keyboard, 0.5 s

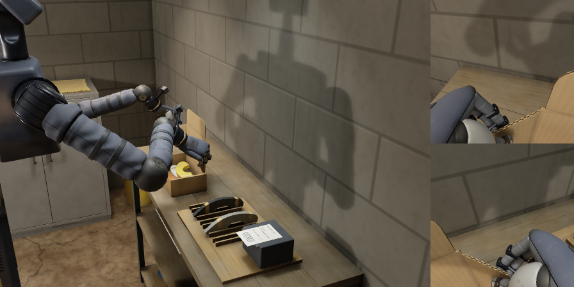R -54 643 1484, 8 77 63, 96 11 -25, 0, tips 15 41 124, 21 54 125, 4 54 125, -13 51 122, -27 51 109. L -162 643 1757, 38 86 -34, -52 -11 -85, 0, tips 15 -39 124, 21 -52 125, 4 -54 125, -13 -50 122, -28 -49 110. Base. Camera 809, 0 37 93, 100 0 0

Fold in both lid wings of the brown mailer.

R> a16 r1 w10 i1 e19 j3 L> a5 r1 s18 k3 q19 j1
